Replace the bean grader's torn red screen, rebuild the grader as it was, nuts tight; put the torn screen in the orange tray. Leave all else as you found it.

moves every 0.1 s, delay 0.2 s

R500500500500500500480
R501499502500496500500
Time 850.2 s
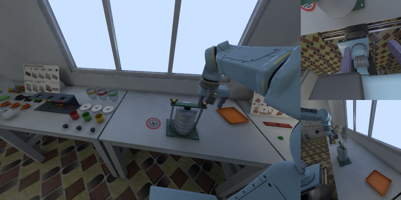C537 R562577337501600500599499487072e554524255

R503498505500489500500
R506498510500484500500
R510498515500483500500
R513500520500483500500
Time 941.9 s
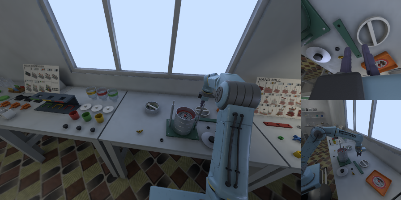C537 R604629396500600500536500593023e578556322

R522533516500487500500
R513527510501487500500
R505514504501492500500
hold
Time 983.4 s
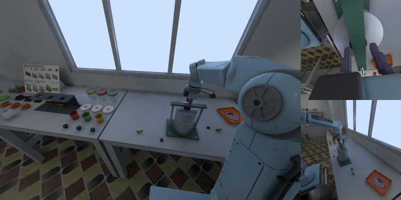C537 R560594359500600500515500599039e558528279

R534492519
R544502520
R548513516
R547522509
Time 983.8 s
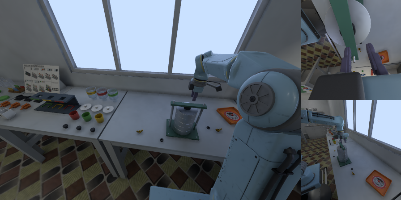C537 R571589365500600500516500599032e562530286

R543528502
R540534497
R535538493
R530542491
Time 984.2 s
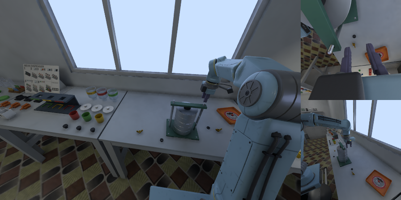C537 R590599368500600500515500599032e570533292

R524544490
R521548490
R517549491
R513549493
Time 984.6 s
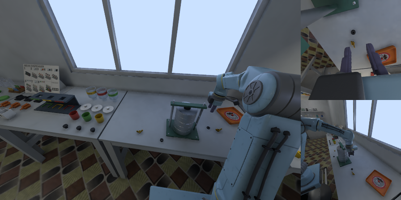C537 R603618364500600500515500599032e576536295

R509549495
R505546496
R502537498
R501523499
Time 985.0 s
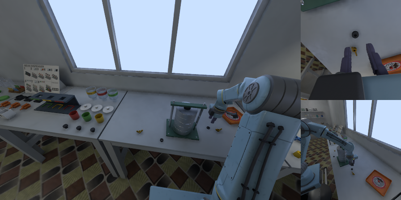C537 R608639362500600500515500599032e582542302

R501511500
hold
hold
hold
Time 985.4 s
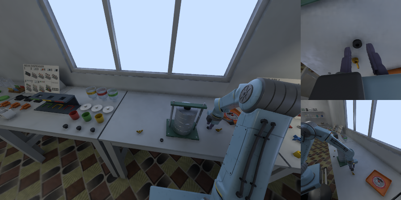C537 R608648361500600500515500599032e584544305

R500506500
R500511501
R500512502
R500509503
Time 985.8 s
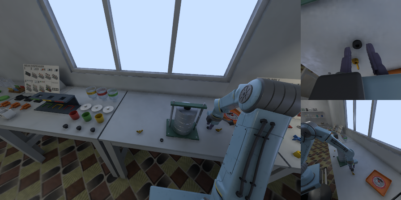C537 R608651361500600500515500599032e584545306

hold
R500502501
hold
hold
